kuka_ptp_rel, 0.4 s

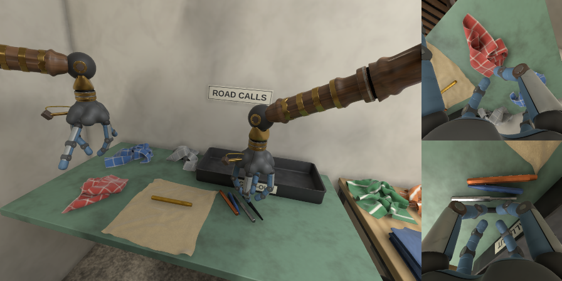R joints 42 77 -122 99 70 -62 77, 612 -193 42, 0 0 -100, 98 -20 0, 33, tips 0 -26 179, 27 0 178, 0 27 179, -26 0 179. L joints 78 71 -109 122 64 -85 -31, 509 359 158, 0 -1 -100, -18 98 0, 18, tips 0 19 179, 146 0 158, 0 -19 179, -143 0 160. Torso joints 478. Base. Camera -42 -196 485, 90 22 -36, 26 -96 6

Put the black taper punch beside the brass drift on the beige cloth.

R: PTP_REL {A1 -0.68, A2 -1.58, A3 -1.09, A4 -2.32, A5 -0.88, A6 1.37, A7 -0.53}
R: GRIP(33.6)
L: PTP_REL {A1 0.00, A2 -0.04, A3 -0.07, A4 -0.04, A5 -0.07, A6 0.04, A7 -0.01}
L: GRIP(17.9)
